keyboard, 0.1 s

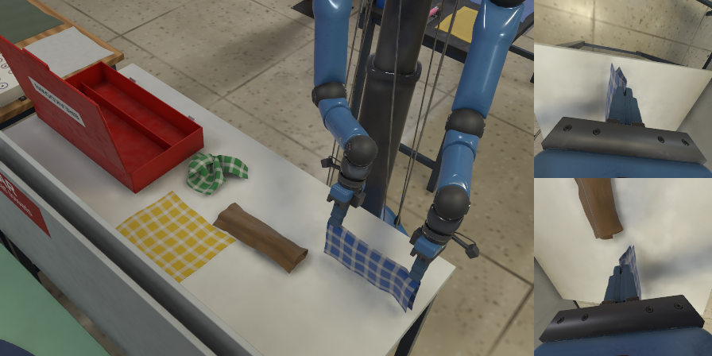R 212 1147 947, -18 96 -20, 64 27 72, 3. L 395 1146 782, -18 96 -20, -64 -27 -72, 3. Base. Camera 1305, 2 72 69, 100 -3 0

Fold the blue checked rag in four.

R> a1 r1 s1 z2 L> a1 r1 s1 z3
